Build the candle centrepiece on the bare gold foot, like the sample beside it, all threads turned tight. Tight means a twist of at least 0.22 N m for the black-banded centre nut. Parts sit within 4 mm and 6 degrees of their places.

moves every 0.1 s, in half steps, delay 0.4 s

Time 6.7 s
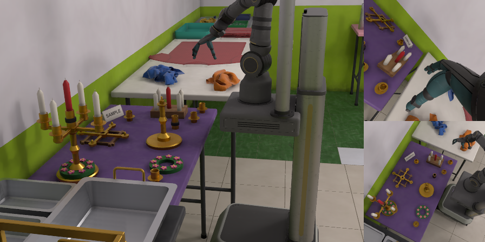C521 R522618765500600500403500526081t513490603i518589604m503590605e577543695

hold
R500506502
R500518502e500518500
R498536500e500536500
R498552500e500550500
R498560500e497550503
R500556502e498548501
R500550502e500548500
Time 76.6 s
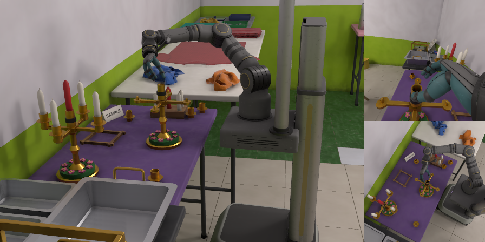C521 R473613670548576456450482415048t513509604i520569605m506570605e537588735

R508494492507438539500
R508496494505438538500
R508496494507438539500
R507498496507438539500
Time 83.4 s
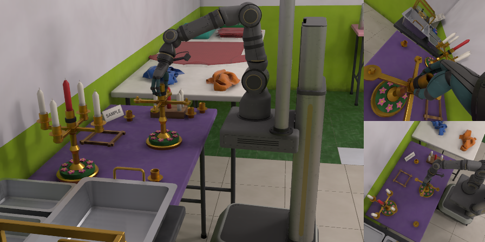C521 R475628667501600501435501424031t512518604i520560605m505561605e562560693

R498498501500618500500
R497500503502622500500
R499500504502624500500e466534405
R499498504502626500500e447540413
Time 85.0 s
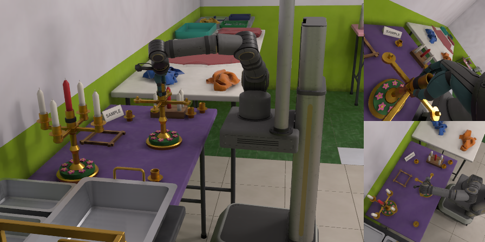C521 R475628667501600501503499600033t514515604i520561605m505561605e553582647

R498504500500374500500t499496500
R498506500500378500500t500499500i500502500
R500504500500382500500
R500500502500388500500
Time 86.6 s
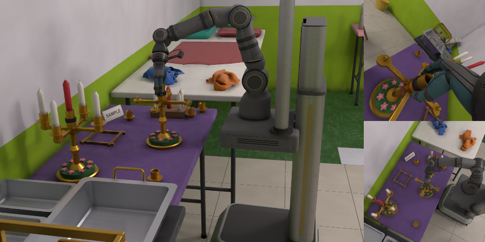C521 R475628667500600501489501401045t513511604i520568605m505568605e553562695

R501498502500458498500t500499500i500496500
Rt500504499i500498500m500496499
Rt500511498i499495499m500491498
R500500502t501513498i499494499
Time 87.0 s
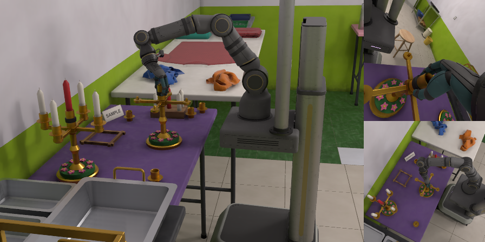C521 R475628667500600500558500418034t513516604i520563605m505561606e535570697

Rt501513498i499493499m500492498
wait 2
R500500502500518500500
R500500502500542500500
R501500502500576502500t501513497
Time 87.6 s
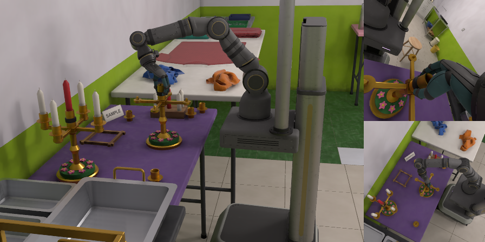C521 R475628667501600501567500426031t513517604i520562605m505561605e531573696

R500500502500602502500t501515497i499493499m500491498
R500500502500620500500m500492498
R500500502500624500500t502516496i499492498m500491497
R500500502500626500500t502518496i499492498
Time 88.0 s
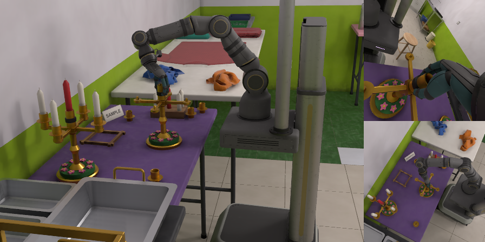C521 R475628667501600501554500416031t513517604i520561605m505561605e533572696

R500500502502626500500t502519495i499491498m499490497
R501502502502624500500
R501502502502622500500
R500500502500618502500
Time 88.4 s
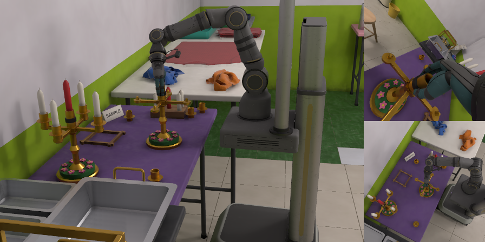C521 R475628667501600500482501402031t513517604i520561605m506560605e549563695

R500500502500614502500e554504456
R500500502501610502500
R500502502502612500500e518512426
R498500500502614500500
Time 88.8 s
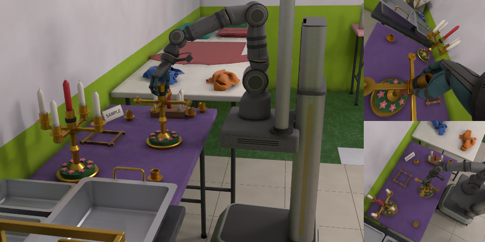C521 R475628667501600501417501444030t513518604i521561605m505560605e568560691

R498500501500620500500e480520415
R498498501500624500500
R498498501500626502500
R498500501500626500500
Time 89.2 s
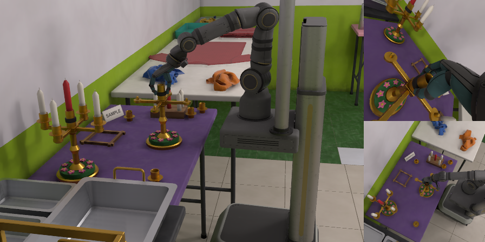C521 R475628667500600500401500512030t513518604i521561605m505560605e576561682

R498500501500626500500
R498500501500622500500
R500500502500604500500
R500500502500574500500t502513497i499494499m500494498
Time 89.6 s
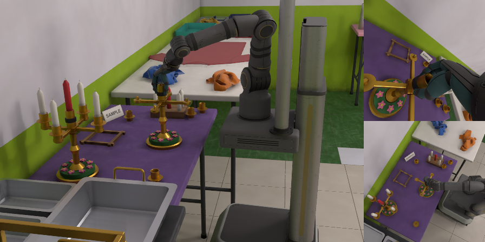C521 R475628667500600500439500579030t513517604i521561605m505560605e571566665

R500500502498518500500t501504500i500498500m500498500
R498498501498464500500t500499500i500501500m500501500
R500498502498416501500i500502500m500502500e572448532
R500498502498396501500t500499500i500503500m500502500
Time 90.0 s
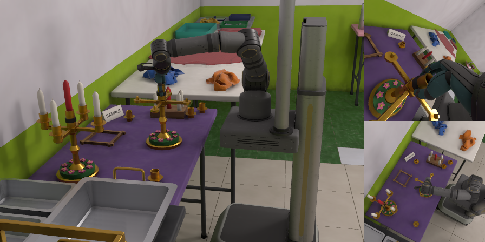C521 R475628667500600501507499600030t512517604i520561605m505560605e555580649

R500498502498410500500t500498500i500503500m500502500
R500498502500436500500t500495500i500506500m500507500
R498500501500454500500
R500500502500458500500t500497500m501504500
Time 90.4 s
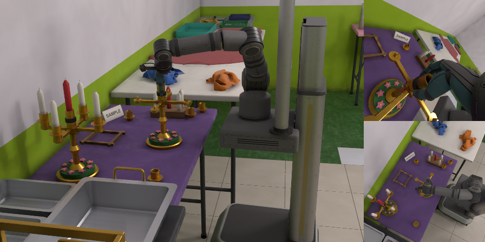C521 R475628667500600501482500598035t513515604i521562605m504562606e558578649

R500500502500458500500
R500498502500452500500
R500496502498426500500
R500498502498398500500i499500500
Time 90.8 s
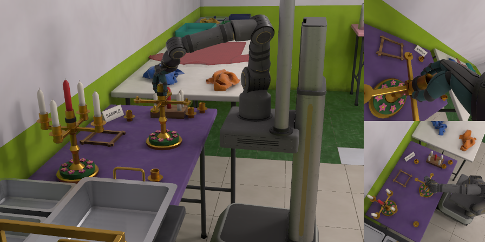C521 R475628667500600500443500582045t513510605i521568605m504568606e568570659

R501504502498386500500
R500504500500388500500
R498500501500392500500t500501500
R497498503500394500500
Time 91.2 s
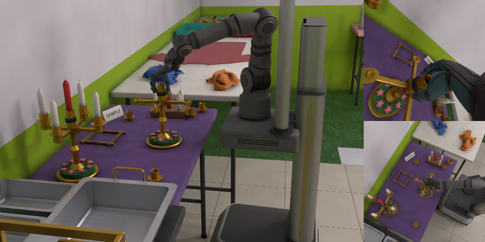C521 R475627667500600500416500554045t512510605i521568605m505568606e572565669

R499500504500392500500
R499500504500386500500
R498498501498380501500
R498498501498376501500
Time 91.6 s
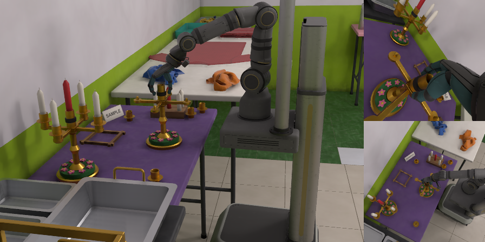C521 R475628667501600500401501486045t513510605i520568605m505568606e575561685

R498498501498374501500
R499498504498374500500
R499500504498374500500t500504500i500496500m500495500
R500500502498374500500t500510500i500490500m500494500
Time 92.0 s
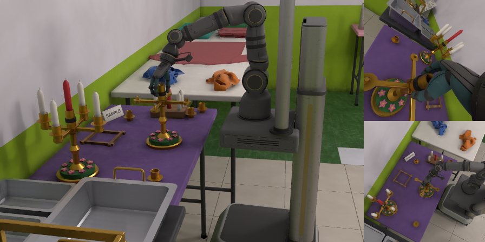C521 R475628667501600501436501423045t513511605i520568605m505568606e566560692

R500500502500382500500t500510500i500490500e405548499
R500500502500400500500t500504500i500495500m500494500
R501500502500428500500i500499499m500498499
R501500502500460498500t500508498i500495499m500495498
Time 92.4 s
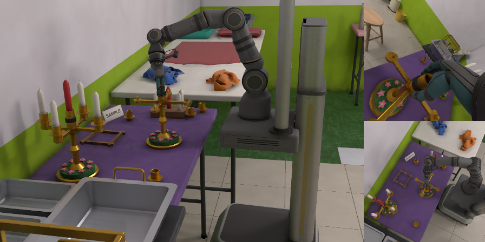C521 R475628667500600500511500401041t513512605i520566605m505566606e547564696

Rt501516496i499491498m500493497
Rt501514497i499492499m500494498
Rt501511498i499493499
Rt501513497i499492498
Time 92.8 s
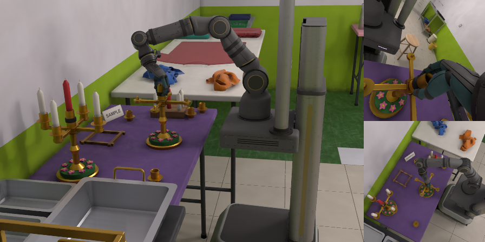C521 R475628667500600500565500424033t513516605i520562605m505562606e533572696

R500498502500510500500t501516496i499491498m500493498
R500498502500532502500t501517496i499490498m500492498
R501498502500562502500
R501498502500592502500t502515496i499491498m500493498
R500500502500614500500t502512498i499493499m500494499
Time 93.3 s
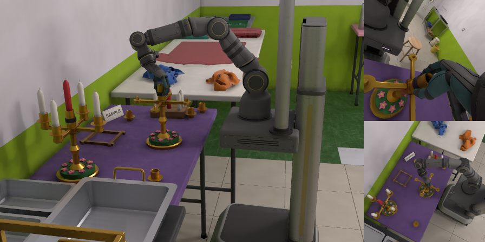C521 R475628667501600501567500426031t513518604i520562605m505561605e531573695

R500500502500624500500t503511498m500495499
R500498502500626500500t503513497m500494498
R500500502500626500500t503516496i499492498m500493498
R500500502502624500500t503518496i499491498
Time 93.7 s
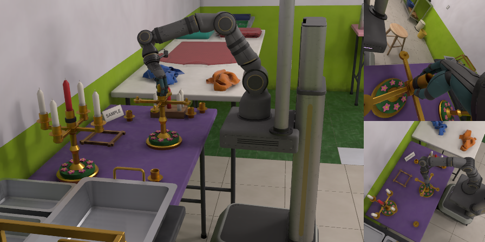C521 R475628667500600501530501405031t511518604i520561605m505561605e538568696

R501500502502622500500
R500500500501620502500
R500498500501616502500t503517496m499492498e562500464
R500498500501612502500e545506443
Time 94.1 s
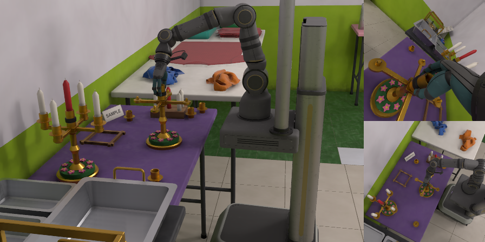C521 R475628667501600500451501413031t512518604i520561605m506561605e557561694

R498500500502610500500e526510426
R498500500500612500500
R498498501500618500500e490520413
R498496501501622502500
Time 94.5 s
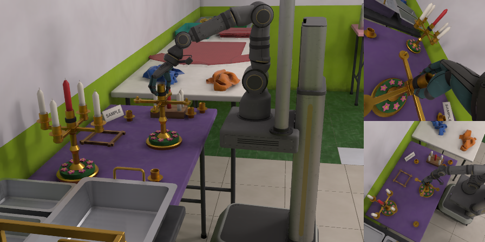C521 R475628667501600500404501471031t512518604i520562605m505561605e573560689

R498496501502626500500e459548383
R498498501502626500500
R498500501500626500500
R498500501500626500500
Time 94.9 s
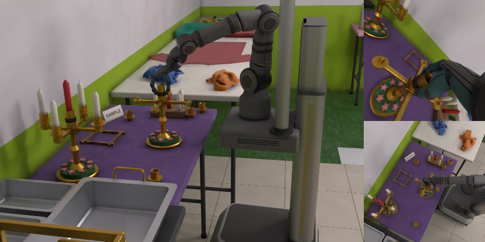C521 R475628667501600500409501542030t513518604i520562605m505560605e575563675

R498500501500612500500
R498498501500592500500t503516496m500495498
R498498501498542500500t502507498i499497499m500498499
R498498501498486500500t501500500i500501500m500501500e513488507
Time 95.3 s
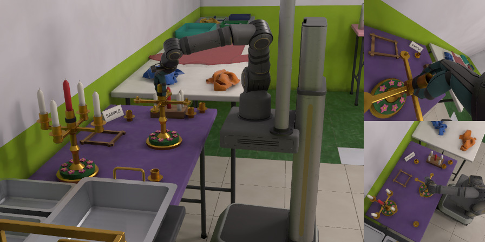C521 R475628667500600501467499595030t512517605i520561605m505560605e566573654

R500496502498432501500t501499500i500502500
R500494502498398501500t501499500i500502500m500502500
R500494500498380500500t500499500i500503500m500502500
R500496502500374500500t500497500i500504500m500504500
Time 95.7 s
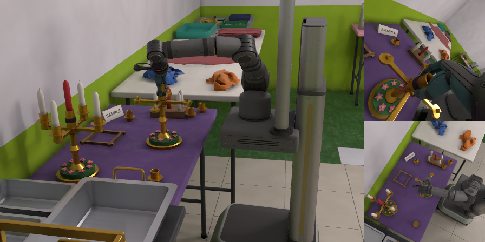C521 R475628667501600501514499599032t511516604i520561605m505560605e552584646

R500498500500372500500t500495500i500505500m500506500
R500502500500374500500t500497500
R500504500498378500500m501503500
R498504500498382500500
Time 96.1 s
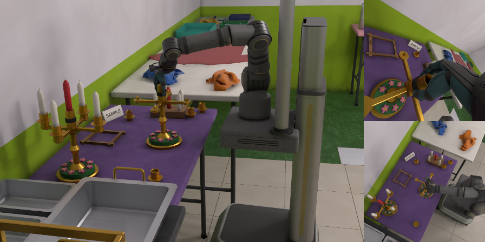C521 R475628667500600500452500588037t513514604i520563605m505562605e565574653

R498502500500386500500
R498498501500390500500
R499498504500392500500
R497498503500388500500
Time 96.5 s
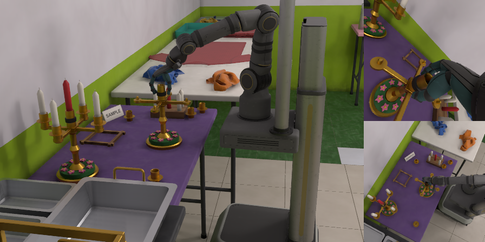C521 R475628667501600500404501527045t513510604i520568605m505568605e575563676

R497498503500382502500
R498498501498378501500
R498498501498374501500
R500498502498374500500
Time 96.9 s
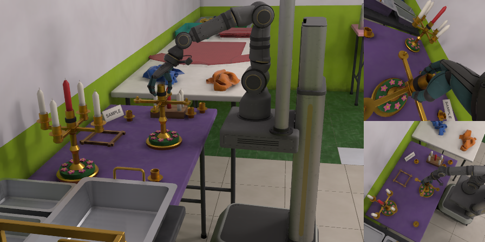C521 R475628667502600501409502458045t513510604i520568605m506568605e573560688

R499498504498374500500t500504500i500497500m500497500
R500500502498374500500t500506500i500495500m500492500
R500500502498378500500m500495500e400548504
R500500502500394500500t500505500i500495500m500495500
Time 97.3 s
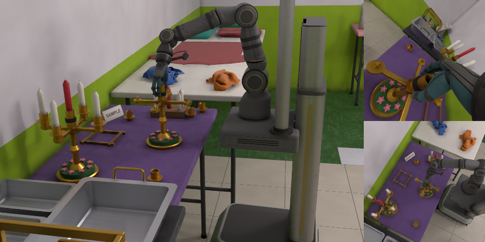C521 R475628667500600501466501406045t513510604i520568605m506568605e559561694

R501500502500418500500t500504500i500496500m500498500
R501500502500452500500t500499500i500501500m500499500
Rt500507499i500498500m500496499
R500498502t500513497i499495499m500493498
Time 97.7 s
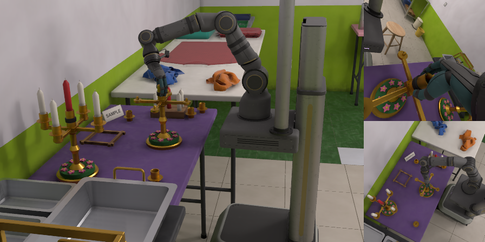C521 R475628667500600500543500410035t513515604i520563605m506562605e539568697

R500498502500500498500
Rt500513497i499493499m500492498
hold
R501498502500504500500
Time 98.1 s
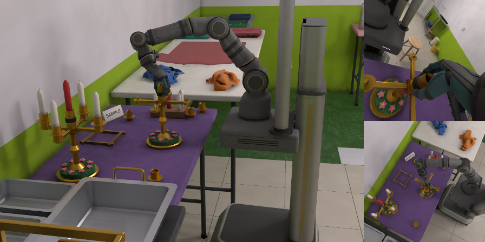C521 R475628667500600500567500426033t513516604i520562605m505562605e532573696

R501498502500524502500
R500500502500552502500
R500500500500584502500
R500500500500608500500
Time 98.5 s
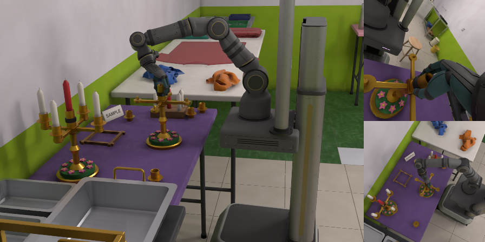C521 R475628667501600501567500426031t513517604i520562605m506561605e531573696

R500498502500622500500i499495499
R500498502500626500500
R500500502502626500500
R500500502502624500500t502516497i499494499m499492497
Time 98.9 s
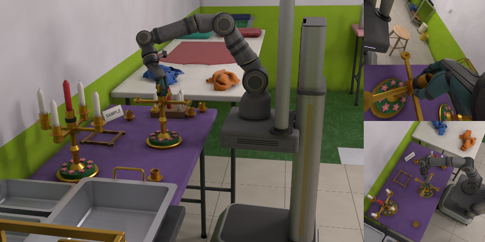C521 R475628667500600500535500407031t512517604i520561605m506561605e537569697

R500500502502624500500t502517496i499493499m499491497
R500500502500622500500t502519496i499492499m499490497
R500498502500616502500e565500469
R498498501500612502500e547504450
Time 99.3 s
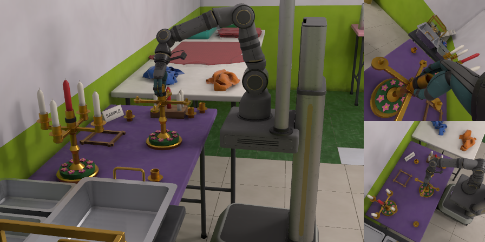C521 R475628667501600501457501410031t512517604i520561605m506561605e556562694

R498500501502610500500i499491498m500489497
R498500501502610500500
R497500503500614500500e496516425
R499498504500620502500
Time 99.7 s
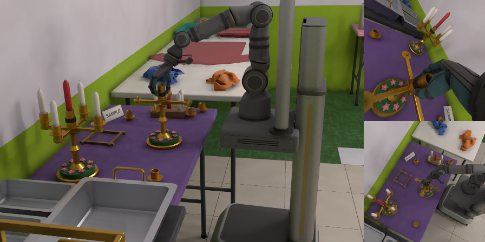C521 R475628667501600500406501465031t512518604i520561605m505561605e572560690

R499498504500624502500e465538391
R499498504501626502500
R499500504500626500500
R500500502500626500500
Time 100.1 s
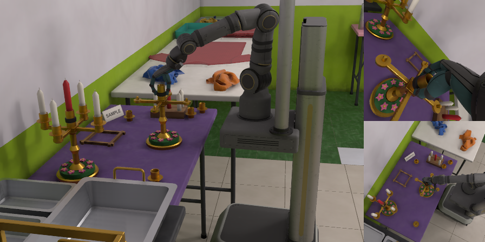C521 R475628667501600500406501535031t513517605i520561605m505561605e575562678

R500500502498620500500
R500500502500600500500
R500500502500564500500t501512497i499496499m500494498
R500498502498508500500t500502500i500499500m500499500
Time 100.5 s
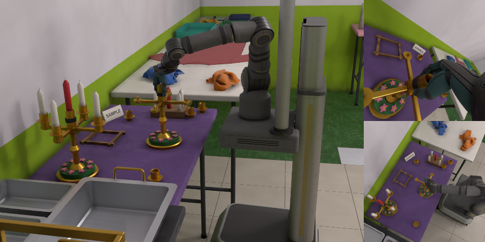C521 R475628667500600501460499592031t513517605i520560605m505560605e567571657

R500498502498454500500t501499500i500501500m500501500e541468518
R500496502498410500500t501499500i500502500m500502500
R500496502498386500500t500499500i500503500m500503500
R500496502498376500500t499499500i500503500m500503500
